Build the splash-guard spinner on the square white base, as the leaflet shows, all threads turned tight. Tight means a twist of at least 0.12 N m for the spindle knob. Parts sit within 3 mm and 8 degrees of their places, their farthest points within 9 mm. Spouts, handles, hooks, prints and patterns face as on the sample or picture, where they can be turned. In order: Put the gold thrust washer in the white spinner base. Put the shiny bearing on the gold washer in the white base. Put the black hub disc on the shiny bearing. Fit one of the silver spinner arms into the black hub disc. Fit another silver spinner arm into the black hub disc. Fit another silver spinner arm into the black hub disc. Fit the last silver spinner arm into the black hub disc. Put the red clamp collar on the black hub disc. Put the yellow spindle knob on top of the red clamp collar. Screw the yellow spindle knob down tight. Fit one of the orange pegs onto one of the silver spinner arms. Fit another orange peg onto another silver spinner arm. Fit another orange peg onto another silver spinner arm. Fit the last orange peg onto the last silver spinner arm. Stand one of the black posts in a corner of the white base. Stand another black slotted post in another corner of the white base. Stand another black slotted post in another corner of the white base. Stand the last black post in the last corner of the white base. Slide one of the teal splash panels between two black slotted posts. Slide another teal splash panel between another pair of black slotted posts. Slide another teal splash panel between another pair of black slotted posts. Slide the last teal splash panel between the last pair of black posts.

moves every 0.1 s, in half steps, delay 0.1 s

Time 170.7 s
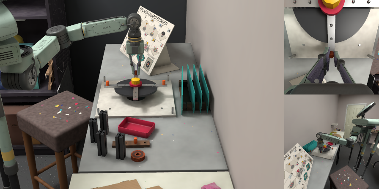C528 R488708704501600491400501500011e400662700

R501518498
R501508496502500501500e500492500
R501498496504500501500
R498492494510500499500
R498488494515500500500
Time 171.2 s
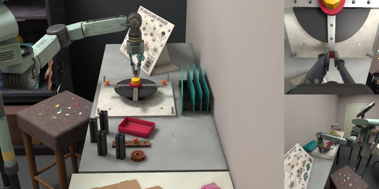C528 R488707704500600494400500500011e399661700

R499490496
R499496498504500501500
hold
hold
R500498500500500500516
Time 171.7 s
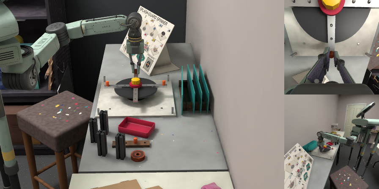C528 R488706703500600500400500500011e399658700

hold
hold
hold
hold
hold
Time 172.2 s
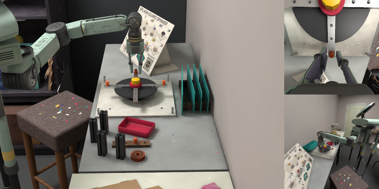C528 R488706703500600500400500500027e399658700

R500498500
R500484500
R501466498
R501442487
R501430471e506460490
R500446438e506468492
